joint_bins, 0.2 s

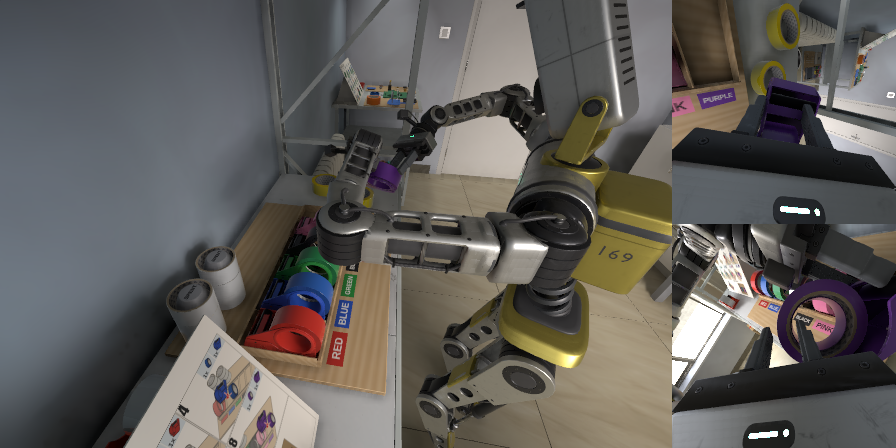R joints 106 58 -106 119 140 -31 -26, 404 -45 233, 11 88 -46, 88 -30 -37, 34. L joints 90 31 -83 102 75 -49 90, 517 -34 206, 43 -62 -66, 5 -71 70, 49. Torso joints 447. Base. Camera 115 680 605, 45 -67 -59, -83 -56 1

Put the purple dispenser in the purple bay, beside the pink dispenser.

128 128 128 128 128 128 128 78 128 128 128 128 128 128 128 70 128 128 128 128
